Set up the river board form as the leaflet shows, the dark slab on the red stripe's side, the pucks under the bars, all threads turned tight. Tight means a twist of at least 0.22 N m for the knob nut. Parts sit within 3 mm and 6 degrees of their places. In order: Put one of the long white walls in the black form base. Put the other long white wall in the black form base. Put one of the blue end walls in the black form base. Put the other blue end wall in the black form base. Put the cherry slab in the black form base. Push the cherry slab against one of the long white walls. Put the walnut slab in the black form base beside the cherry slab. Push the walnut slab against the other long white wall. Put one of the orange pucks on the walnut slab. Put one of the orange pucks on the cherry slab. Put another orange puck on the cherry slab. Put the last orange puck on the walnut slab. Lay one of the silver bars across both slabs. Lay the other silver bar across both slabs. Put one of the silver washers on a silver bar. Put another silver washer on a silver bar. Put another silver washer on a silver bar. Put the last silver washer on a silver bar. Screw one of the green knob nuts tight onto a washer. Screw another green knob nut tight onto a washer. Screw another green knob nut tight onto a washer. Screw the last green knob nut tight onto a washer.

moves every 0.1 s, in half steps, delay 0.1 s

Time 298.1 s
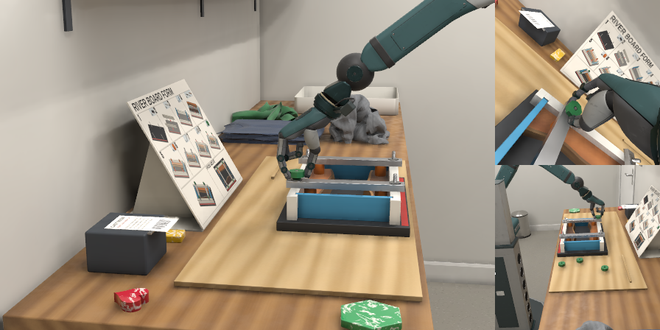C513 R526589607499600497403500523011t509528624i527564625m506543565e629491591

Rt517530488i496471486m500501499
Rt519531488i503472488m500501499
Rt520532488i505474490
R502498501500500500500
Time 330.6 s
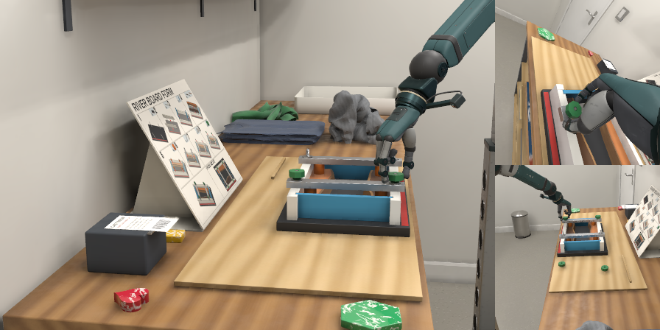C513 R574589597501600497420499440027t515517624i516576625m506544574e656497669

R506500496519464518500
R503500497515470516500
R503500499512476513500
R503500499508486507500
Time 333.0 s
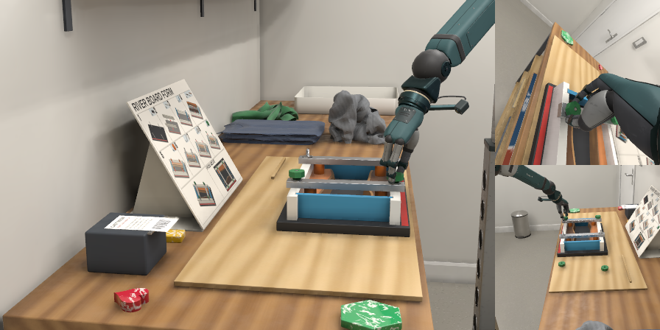C513 R574589597491599507434499425013t513527624i521566626m507544569e656498668

R499500504482534485500t508530489m500500497
R498500506482532485500t511530489m500500497
R496502505482532487500t513530489m500500497
R498502506479532488500
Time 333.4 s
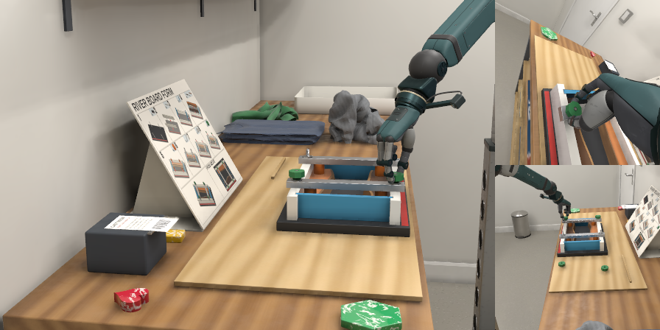C513 R574589597503600495418500443012t509528624i521565625m507544566e656497669

R500502504478532490500t513530489m500501498
R500502504476532489500
R500502504474534490500t513530488i499470487
R500502504475530493500
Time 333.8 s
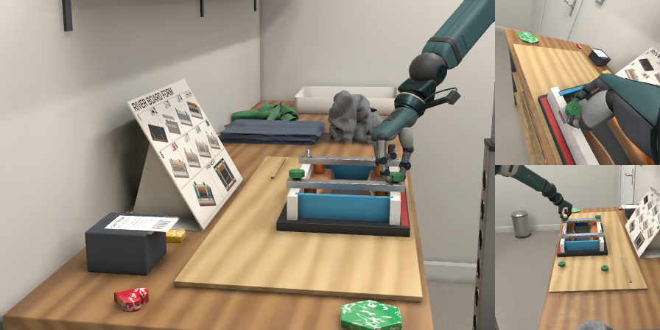C513 R574589598508597478406500465013t512528624i521566626m507545563e656496670

R500502504484518496500t513530488i500470487
R499500502
R500500500i503471488
hold
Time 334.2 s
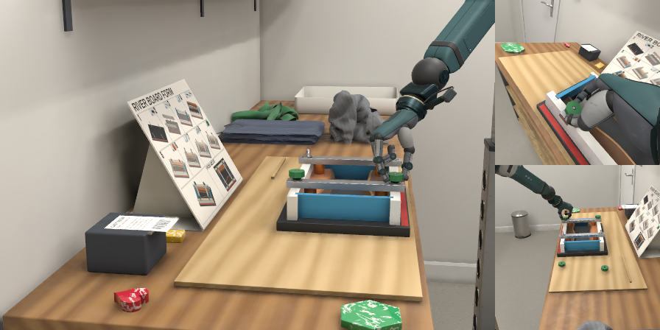C513 R574589598508593465402500479014t517527624i517566625m507545563e657495671

Rt506523492i503478492
Rt501508498i502492498
Rt499499500i501501500
Rt499497500i501503500
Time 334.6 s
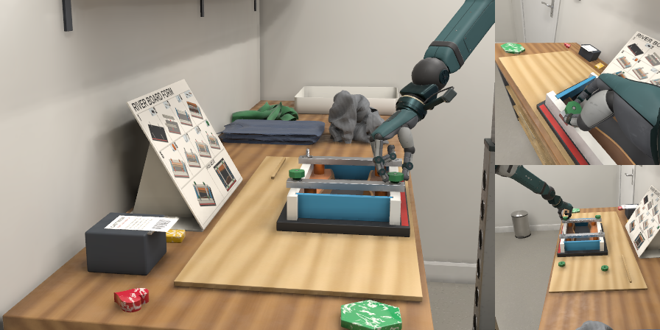C513 R574589598507594465402500478015t518526624i515567625m507545563e657495671

Rt500495500i501505500
Rt499491500i500509500m500499505
Rt498493500m500498507
Rt498496500i499503500m500498508
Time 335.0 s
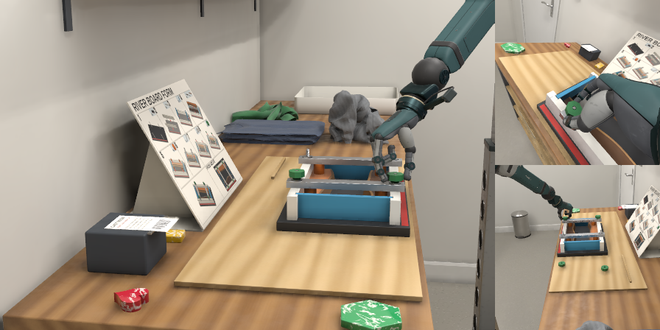C513 R574589598508593465402500479023t517521624i516573625m507544564e657495671

Rt499500500m500500506
R501500498506492502500m500501504
R499498497515482506500
R500498496524470509500
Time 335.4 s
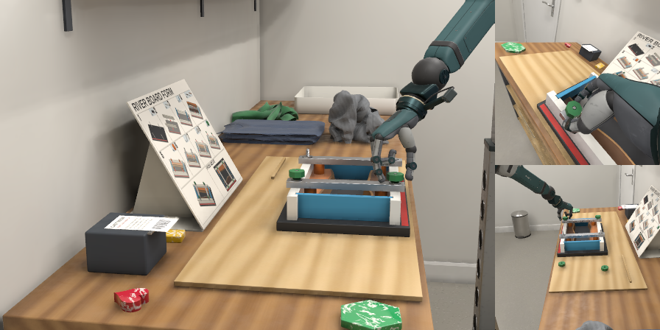C513 R574589598508594467403500476027t516517624i515576625m507543573e657495671

R500500494530462511500m499500501
R501498492531456514500
R503498493531452518500m500500501
R504498495529452520500
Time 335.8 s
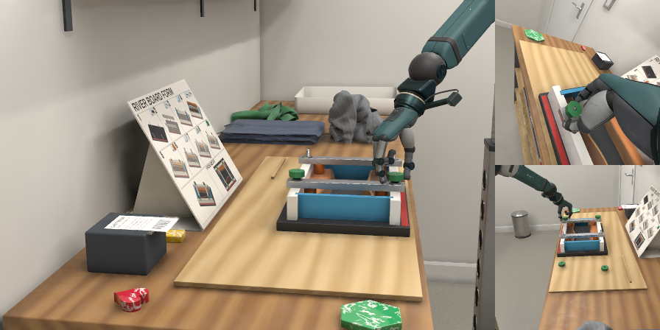C513 R574589597505599489413499451027t516518624i515576625m506544574e656497669

R506500496524456520500
R506500496520460520500
R503500497516466519500
R503500497513472516500
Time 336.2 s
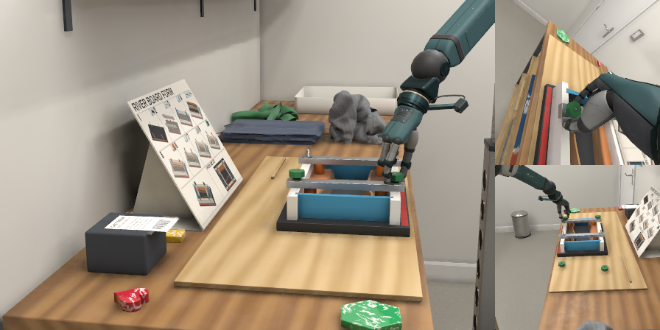C513 R574589597491599507434499425027t516518624i515576625m506544574e656497668

R503502497510478512500
R503502499506486507500
R502500501503494503500
hold
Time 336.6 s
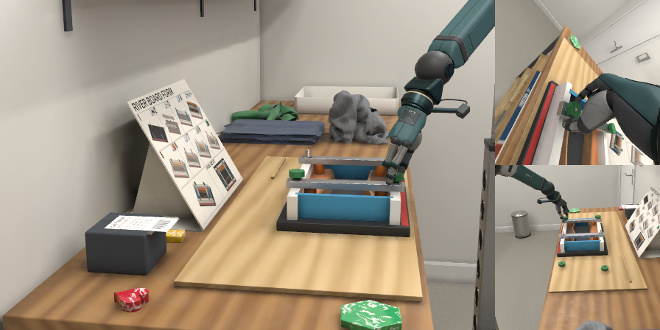C513 R574589597479597513447500415027t516518624i515576625m506544574e657497668

hold
Rt500505500i500495500
hold
Ri500495500
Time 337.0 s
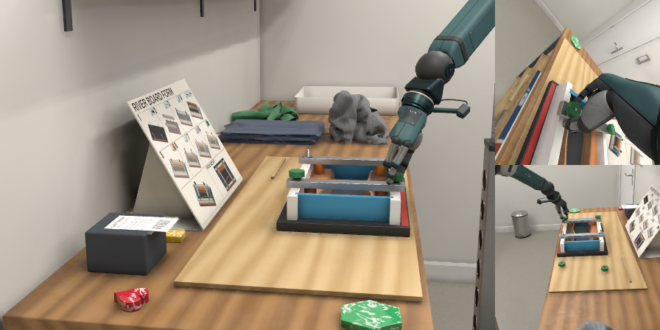C513 R575589597479597513448500415024t516520624i515573625m506544574e657497668

Rt500504500i500495500
Rt500504500i500495500
Rt500504500i500495500
Rt500504500i499500500
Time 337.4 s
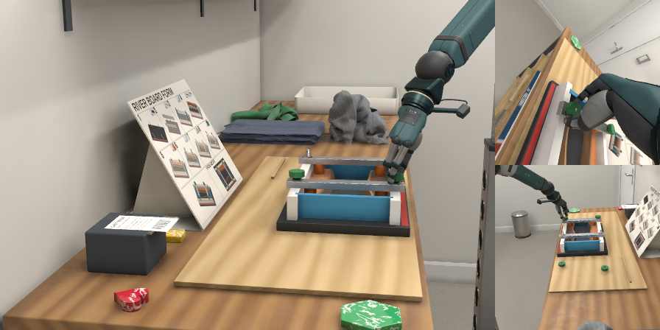C513 R575589597479597513448500415017t516524625i515569626m507544574e657497668

R500500500t500505499i501493499
Rt501516495i503482494m500500497
Rt502527491i505471489
R500500500499504497500t503530489i505469487m500500497
R500498500493514491500m500500497
R500498500489526485500m500500497
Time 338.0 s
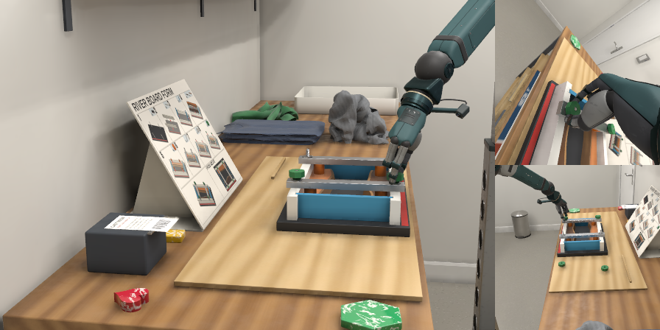C513 R574589597480597513447500415014t516527624i518566625m507544572e657497668

R497496503486532482500m500500497
R496496505484534481500m500500497
R496496505483534483500
R495498507482534485500t509530489m500500497
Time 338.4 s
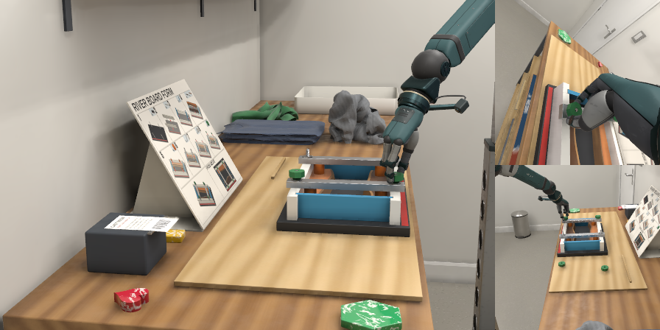C513 R575589597494600505430500428014t511527624i515566625m507544568e656498668

R495498507482532487500
R497498507482532487500m500500497
R497498507479534488500
R497500507478534490500
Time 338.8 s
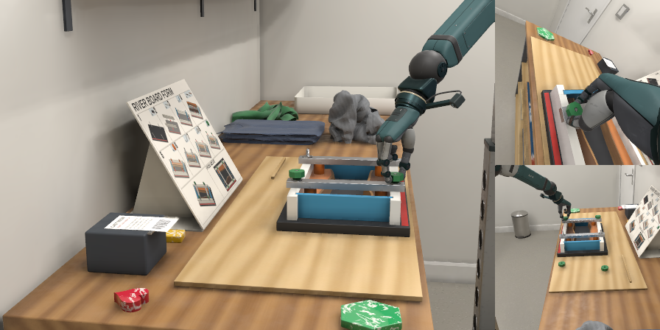C513 R574589597505600492415500447013t511527624i515566625m507544565e656497669

R498500510478532490500t511530489i505471489m500501499
R498500510478530491500
R499500508485520494500
R499498502494508498500t512529489i500470487
